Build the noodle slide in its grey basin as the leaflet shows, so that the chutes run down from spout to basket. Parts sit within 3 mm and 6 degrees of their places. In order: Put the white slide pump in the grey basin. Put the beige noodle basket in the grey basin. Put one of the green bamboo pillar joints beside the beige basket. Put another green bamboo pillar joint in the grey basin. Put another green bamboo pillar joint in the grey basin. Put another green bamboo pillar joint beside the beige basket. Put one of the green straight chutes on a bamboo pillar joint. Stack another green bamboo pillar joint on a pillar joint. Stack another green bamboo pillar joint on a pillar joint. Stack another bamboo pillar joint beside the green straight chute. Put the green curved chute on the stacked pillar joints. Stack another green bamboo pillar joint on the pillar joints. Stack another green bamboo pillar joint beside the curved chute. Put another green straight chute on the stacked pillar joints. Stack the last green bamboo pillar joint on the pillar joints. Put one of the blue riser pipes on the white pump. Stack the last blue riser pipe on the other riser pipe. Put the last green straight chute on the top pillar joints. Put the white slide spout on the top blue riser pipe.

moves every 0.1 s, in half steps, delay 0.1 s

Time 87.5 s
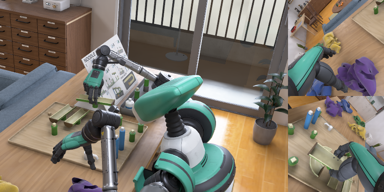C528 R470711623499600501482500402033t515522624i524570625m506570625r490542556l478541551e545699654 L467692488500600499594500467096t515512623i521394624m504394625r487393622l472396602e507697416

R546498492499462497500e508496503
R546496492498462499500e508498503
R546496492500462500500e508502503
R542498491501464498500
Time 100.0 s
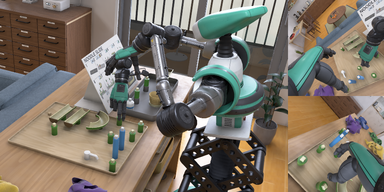C528 R497719604502600500490500401058t515510624i523583625m507583625r490540566l478539560e549654688 L499654579500600499595499467096t515512623i521394624m504394625r487393622l472396602e544658507

R457514416499532502500e487534422
R468510436499524502500e493532438
R481504463501514503500e500520467
Re501508488
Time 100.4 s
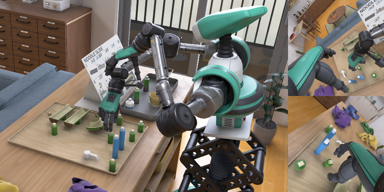C528 R489722588502600500469501405058t515510624i523583625m507583625r490540566l478539560e547660674 L499654579500600499595499467096t515512623i521394624m504394625r487393622l472396602e544658507

hold
R502502501499500502500
hold
hold
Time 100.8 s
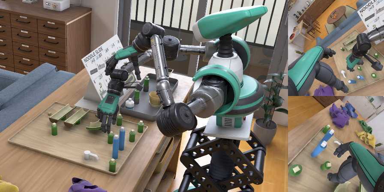C528 R489722587501600500468500405058t515510624i523583625m507583625r490540566l478539560e547661674 L499654579500600499595499467096t515512623i521394624m504394625r487393622l472396602e544658507

hold
hold
R499500502
hold
hold
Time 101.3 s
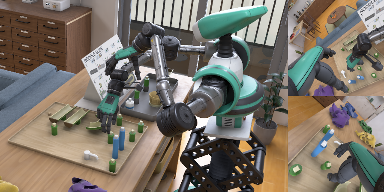C528 R488722588500600500468500405058t515510624i523583625m507583625r490540566l478539560e547661674 L499654579500600499595499467096t515512623i521394624m504394625r487393622l472396602e544658507

hold
R504514501t500505500i500495500m500495500
R507530500e501530506
R506542499499500497500t500505500i500495500m500495500e502546501
R503548499t500504500i500495500m500495500e504548498
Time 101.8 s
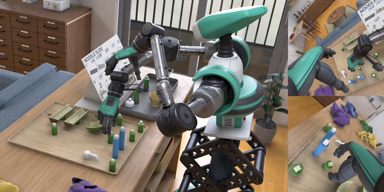C528 R489725588500600500468500405051t515513624i523579625m506580625r490540566l478539560e547664675 L499654579500600499595499467096t515512623i521394624m504394625r487393622l472396602e544658507

R503544499t500504500i500495500m500495500e505544496
R503534499t500504500i500495500m500495500e507536497
R502520501t500504500i500495500m500495500e504522498
Rt500504500i500495500m500495500
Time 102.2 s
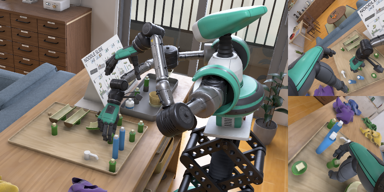C528 R490735587502600499469500405040t515518624i523573625m506573625r490540566l478539560e548674674 L499654579500600499595499467096t515512623i521394624m504394625r487393622l472396602e544658507

Rt500504500i500495500m500495500
Rt500504500i500495500m500495500
Rt500504500i500495500m500495500
Rt500505500i500495500m500495500
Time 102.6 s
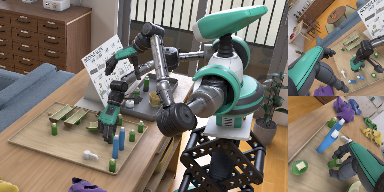C528 R490735587502600499469500405030t515522624i523567625m506568625r490540566l478539560e548674674 L499654579500600499595499467096t515512623i521394624m504394625r487393622l472396602e544658507

Rt500505500i500495500m500495500
Rt500505500i500495500m500495500
R500498500t500502500i500499500m500499500
R500476500t500509498i500497499m500497498r500500499l501500499e499500504
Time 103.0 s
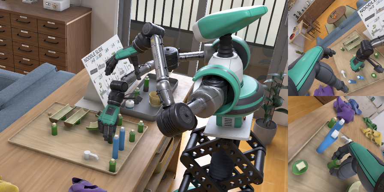C528 R490735587502600500469500405022t515526625i524562626m506563626r490540566l478539560e548674674 L499654579500600499595499467096t515512623i521394624m504394625r487393622l472396602e544658507

R501450503t501516496i499494498m499494497r500500497l501500497e499492512
R507438529500504500500t502518494i499492497m499492496
R518442560500510500500t502517495r500500497l501500497
R525456586500514500500t502517495i498490497m500490497r500500497l501500497
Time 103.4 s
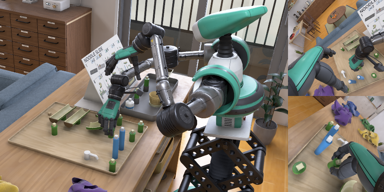C528 R490727589501600500468500405020t515528624i524562626m506563625r490540564l479539558e548672678 L499654579500600500595499467096t515512623i521394624m504394625r487393622l472396602e544658507

R529468598500516500500t501517495
R528476602500516500500m500491497r500500497l500500498e533476606
R528480602500516500500r500500497l500500498e539474600
R528478602501518498500e546478593
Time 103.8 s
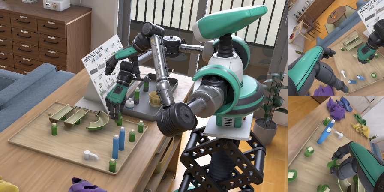C528 R496718612500600499456499410019t515528624i523562626m506562626r491540560l479539554e555665706 L499654579500600499595499467096t515512623i521394624m504394625r487393622l472396602e544658507

R530480604499518497500r499501498l500501498e553484587
R530478604499516497500e559484582
R532482605501516498500e565486576
R530480604501516498500r500501499l500501499
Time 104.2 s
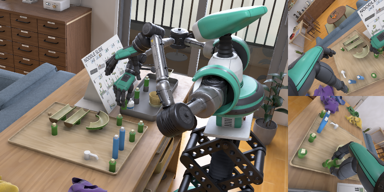C528 R502714634500600499445499417019t515528624i523562626m506562626r490541558l479540552e568662724 L499654579500600499595499467096t515512623i521394624m504394625r487393622l472396602e544658507

R530480604501518498500
R530480604501518498500
R530478604501516498500r500501499l500501499e580490553
R530480604501516498500e581488544
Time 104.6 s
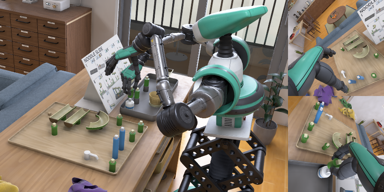C528 R509710655499600499434499425019t515528624i523562626m506562626r490541557l478541551e585660737 L499654579500600499595499467096t515512623i521394624m504394625r487393622l472396602e544658507

R528480602501516498500
R525482589501514498500
R522488572501512498500
R513492542501508498500
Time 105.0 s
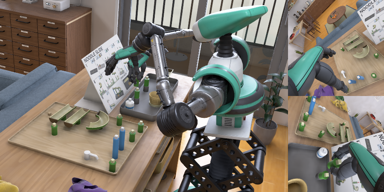C528 R514706675500600499426499432019t515528624i523562626m506562626r490542556l478542551e601660743 L499654579500600499595499467096t515512623i521394624m504394625r487393622l472396602e544658507

hold
hold
hold
R501520498499500502500
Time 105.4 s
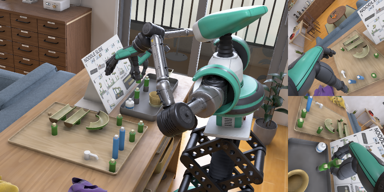C528 R515705679500600500425500434019t515528624i523562626m506562626r490542556l478542551e602659743 L499654579500600499595499467096t515512623i521394624m504394625r487393622l472396602e544658507

R499538497496500502500
R499542497
R498536499
R501532498
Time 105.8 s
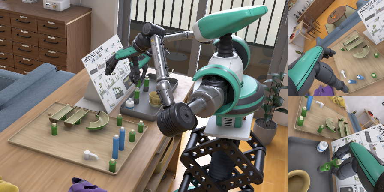C528 R515712678499600498425498434019t515528624i523562626m506562626r490542556l478542551e602662744 L499654579500600499595499467096t515512623i521394624m504394625r487393622l472396602e544658507

R503526499
R503514499
R500504500499500502500
hold
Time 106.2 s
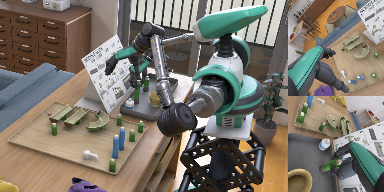C528 R515716678499600498425498434019t515528624i523562626m506562625r490542556l478542551e602664744 L499654579500600499595499467096t515512623i521394624m504394625r487393622l472396602e544658507

hold
Rt500513497i499493498m500493497r500501500
R500500500t500504499i500498499m500498499
Rt500499500i500501500m500501500r500499500
Rt500499500i500501500m500501500r500499500
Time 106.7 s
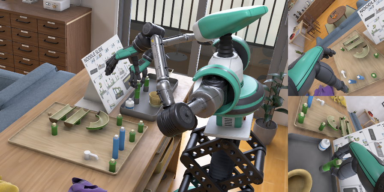C528 R515716678499600497425497434021t515527624i524562625m506562626r490543556l478542551e603664744 L499654579500600499595499467096t515512623i521394624m504394625r487393622l472396602e544658507

Rt500499500i500502500m500502500
R502498501t500498500i500503500m500502500
Rt500495500i500507500m500508500r500500501l500499501
R500492500t500490500i500512500m500512500r500498503
R501470498t500487500i500515500m500515500r500499506l501498505e502484501
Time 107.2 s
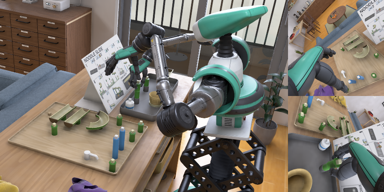C528 R515716678499600497425497434031t515523624i524568626m506568626r490542557l478541551e603664744 L499654579500600499595499467096t515512623i521394624m504394625r487393622l472396602e544658507

R499446494t500491500l500499504e496476499
R499430473500502500500r500500503l501499506
R498434446501504498500t500499500r500500502
R496468418501506498500r500500502l501499503
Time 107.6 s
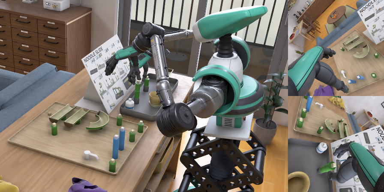C528 R515705674499600498424497435054t515512624i524581626m506581626r490540562l479540557e599658743 L499654579500600499595499467096t515512623i521394624m504394625r487393622l472396602e544658507

R496508397500508500500
R497526388500508500500r500500502l500500501e422492463
R497530388500506500500r500500502l500500501
R497528388500506500500
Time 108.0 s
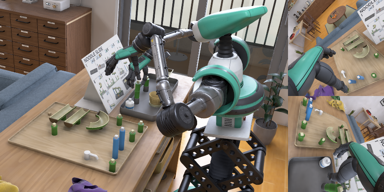C528 R514706653500600499421499439054t515512624i524581626m506581626r490540565l479539559e583657735 L499654579500600499595499467096t515512623i521394624m504394625r487393622l472396602e544658507

R497530388500508500500
R496530390500508500500e418506429
R497530388500506500500e422506422
R496528390499506502500e429512415
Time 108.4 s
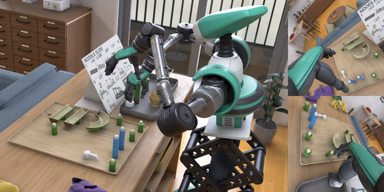C528 R514712633500600499418500443054t515512624i524581626m506581626r490540566l479539560e569658725 L499654579500600499595499467096t515512623i521394624m504394625r487393622l472396602e544658507

R497528388500508500500e435516407
R497530388500508500500e442516399
R498530394500508500500e452520399
R497524410e466518413
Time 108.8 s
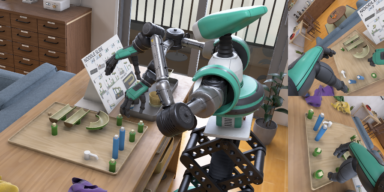C528 R513719606501600500415501448054t515512624i524581626m506581626r490540566l479539560e552662700 L499654579500600499595499467096t515512623i521394624m504394625r487393622l472396602e544658507

R499520430500504500500e479514431
R499512461
R499502487499502502500
hold
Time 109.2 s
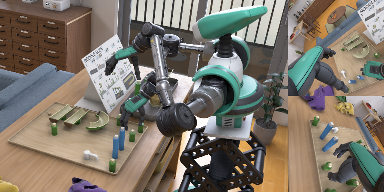C528 R512722593501600501413501450054t515512624i524581626m506581626r490540566l479539560e549664690 L499654579500600499595499467096t515512623i521394624m504394625r487393622l472396602e544658507

hold
R502514504500498500500t500503500i500497500m500497500
R504530505500496500500t500505500i500495500m500495500
R504542505500496500500t500505500i500495500m500494500
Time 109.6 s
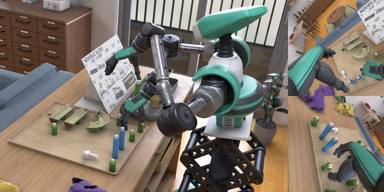C528 R512724594500600500414500450052t515513624i524580626m506580626r490540566l479539560e550665691 L499654579500600499595499467096t515512623i521394624m504394625r487393622l472396602e544658507

R502548504t500505500i500495500m500494500
R502544501500498500500t500504500i500495500m500494500
R500534500t500504500i500494500m500494500
R500518500t500504500i500494500m500494500
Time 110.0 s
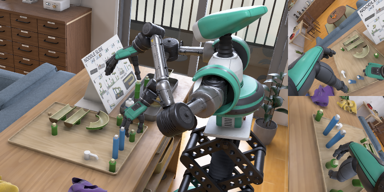C528 R513733594501600500414501448040t515518624i524574626m506573626r490540566l479539560e550669690 L499654579500600499595499467096t515512623i521394624m504394625r487393622l472396602e544658507

Rt500504500i500494500m500494500
Rt500504500i500494500m500494500
Rt500505500i500494500m500494500
Rt500505500i500494500m500494500
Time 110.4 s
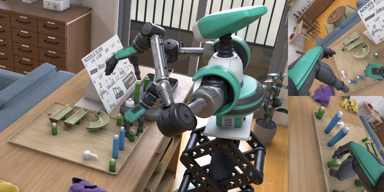C528 R513735594500600500415500448027t515523625i524566626m506565626r490540566l479539560e550671690 L499654579500600499595499467096t515512623i521394624m504394625r487393622l472396602e544658507

Rt500505500i500494500m500494500
R500494500t500502499i500498499m500498499e498490499
R500470500t500508498i499497499m500497498r500500499l500500499e497478501
R500440500t501516496i499494498m500494497r500500497l500500497e498468503
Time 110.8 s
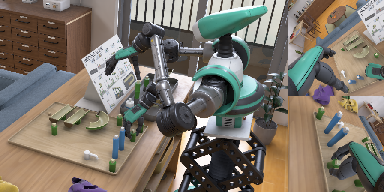C528 R513734594500600500415500448022t515525625i524562626m506561626r490540566l479539560e550669690 L499654579500600499595499467096t515512623i521394624m504394625r487393622l472396602e544658507

R500410500t501519495i499492497m500492496l501500497e500456507
R502394501r500500497e500448507
R503388507t502518495i498490497m499490496r500500497l501501497e504446512
R503394521500498500500e509452523
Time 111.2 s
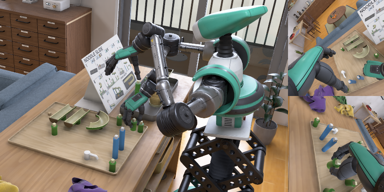C528 R513715595500600500415500448019t515527624i524562625m507561625r491540562l479539557e550658692 L499655579500600499595499467096t515512623i521394624m504394625r487393622l472396602e544658507

R506410549500494500500r500500497
R510438579500492500500r499500497l500500498
R510468600500490500500
R513490611501488498500m500492497r500501498l500500498
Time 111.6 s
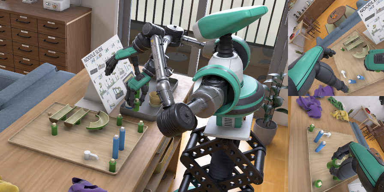C528 R514699604500600500416500445019t515527624i524561626m506560625r490540559l479540554e554653702 L499654579500600500595499467096t515512623i521394624m504394625r487393622l472396602e544658507

R513502614501488498500e565508601
R513504614501488498500
R514502613501488498500r499501499l500501499
R514502613501488498500
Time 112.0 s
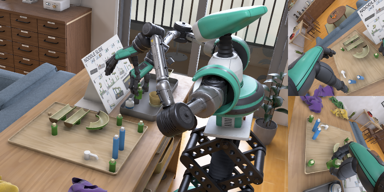C528 R517698631500600500422500437019t515527624i524561626m506561626r491541557l479540552e572656727 L499654579500600499595499467096t515512623i521394624m504394625r487393622l472396602e544658507

R513504614501490498500
R513504614500490500500m499491496r500501499l500501499
R513504614501488498500e591508548
R513504614503488499500
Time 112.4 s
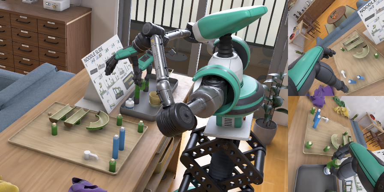C528 R520698654499600499427499431019t515527624i524561626m506561626r490542556l478541551e591660740 L499654579500600499595499467096t515512623i521394624m504394625r487393622l472396602e544658507

R513504614501488498500
R514504613501488498500
R514502613501490498500
R514502613501490498500
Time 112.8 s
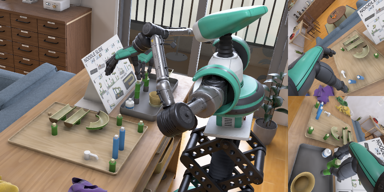C528 R523698678500600500434500425019t515527624i524561626m506560625r490542556l478542551e609662745 L499654579500600499595499467096t515512623i521394624m504394625r487393622l472396602e544658507

R514502613501488498500
R514502613501488498500
R514504613501488498500
R513506607503488499500
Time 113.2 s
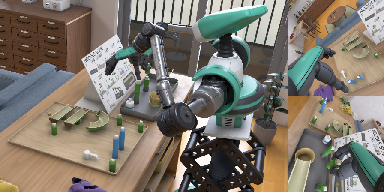C528 R526699702500600499440499420019t515527624i524561626m506560625r490542556l478542551e619663746 L499654579500600499595499467096t515512623i521394624m504394625r487393622l472396602e544658507

R509526573
R505542537500496500500
R501532513
R501512503
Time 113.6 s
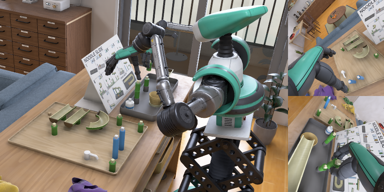C528 R528704715500600499444499417019t515527624i524561626m506560625r490542556l478542551e621664746 L499654579500600499595499467096t515512623i521394624m504394625r487393622l472396602e544658507

hold
hold
R496512495501492498500e490496501
R493526493499484497500
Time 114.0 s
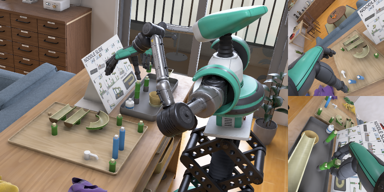C528 R528705716500600499445499417019t515527624i524561626m506560625r490542556l478542551e622664746 L499654579500600499595499467096t515512623i521394624m504394625r487393622l472396602e544658507

R493534493499486497500
R496536495499490497500
R499534497
R501528498
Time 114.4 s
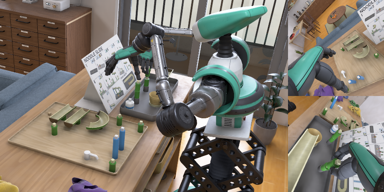C528 R527713714502600499453500412019t515527624i524561626m506560625r490542556l478542551e617665746 L499654579500600499595499467096t515512623i521394624m504394625r487393622l472396602e544658507

R500516500
R500506500t501519495m500492497r500501500
hold
hold
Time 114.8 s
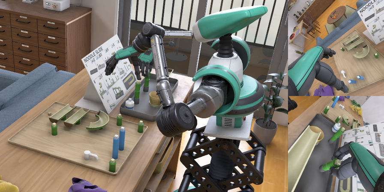C528 R527716714502600499453500412019t515527624i524561626m506560625r490543556l478542551e617666746 L499654579500600499595499467096t515512623i521394624m504394625r487393622l472396602e544658507

Rt500509498i499495499m500496499
R500500500t501500500i500499500m500499500r500499500
Rt500499500i500501500m500501500
R500500500t500499500i500502500m500502500
R500498500t500499500i500503500m500503500
Rt500498500i500503500m500503500
R500496500t500493500i500510500m500510500r500499503l500499503
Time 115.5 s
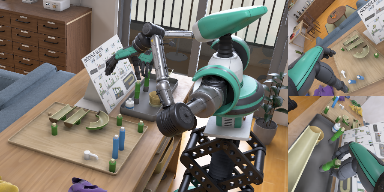C528 R527716714502600499453500412025t515524625i524565626m506564626r490542556l478542551e617666746 L499654579500600499595499467096t515512623i521394624m504394625r487393622l472396602e544658507

R500492500t500488500i500514500m500515500r500499504
R500472500t500488500i500515500m500515500r500497505l501498506
R501448496t500494500r500499506l500499503
R501430477
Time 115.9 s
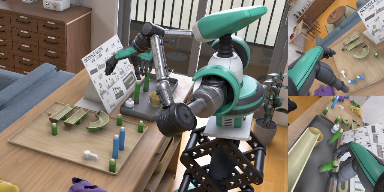C528 R527710714502600499453500412053t515512625i524580626m506580626r490540562l478540556e617665746 L499654579500600499595499467096t515512623i521394624m504394625r487393622l472396602e544658507

R498428453500502500500r500501503l500500502
R496460423500504500500r500500502
R494496400500506500500e479494498
R493516390499506502500r500500501l501500502
